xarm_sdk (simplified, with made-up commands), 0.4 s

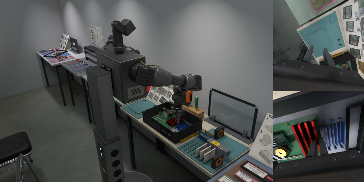R 460 -96 41, 0 0 -100, 2 -100 0, 10. L 372 373 232, 0 0 -100, 80 -61 0, 33. Base. Camera -601 -1277 1054, 46 78 -42, 84 -53 -7
right.set_servo_cartesian([459.6, -95.8, 41.0, 179.9, -0.1, 1.4])
right.set_gripper_position(80)
left.set_servo_cartesian([372.2, 373.4, 232.1, 179.9, -0.2, 52.8])
left.set_gripper_position(259)
base.move(0.0, 0.0, 0.0)

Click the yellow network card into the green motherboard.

right.set_servo_cartesian([465.9, -125.8, 82.4, 180.0, -0.1, -8.3])
right.set_gripper_position(204)
